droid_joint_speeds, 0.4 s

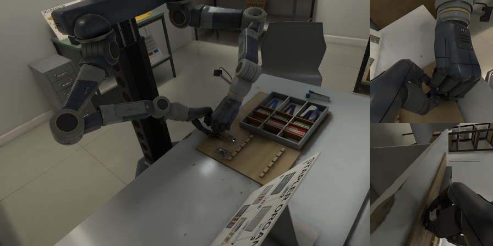R joints 59 65 -125 116 6 -24 -5, 416 -42 771, 71 9 -70, -8 100 5, 6, tips 13 32 124, 15 62 126, 6 44 65, -10 42 58, -22 41 52. L joints 21 79 -101 77 115 -53 -42, 435 -40 792, -21 -1 -98, -3 100 0, 7, tips 16 -31 124, 16 -62 126, 6 -45 63, -10 -42 56, -22 -42 51. Torso joints 492. Base. Camera 908 -581 1397, -61 50 -61, 72 68 -16

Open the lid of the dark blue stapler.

[-0.05, -0.16, 0.04, 0.02, -0.08, -0.21, 0.01, 1.00, 0.000, 0.000, 0.000, 0.000, 0.000, 0.000, 0.000, 0.003, -0.001, 0.000, 0.003, -0.003, 0.000, 0.000, 0.000, 0.06, 0.03, 0.00, 0.04, 0.04, -0.06, -0.10, 1.00, 0.000, 0.000, 0.000, 0.000, 0.000, 0.000, 0.000, 0.000, 0.000, 0.000, 0.000, 0.000, 0.000, 0.000, 0.000, 0.000, 0.000, 0.000, 0.000]
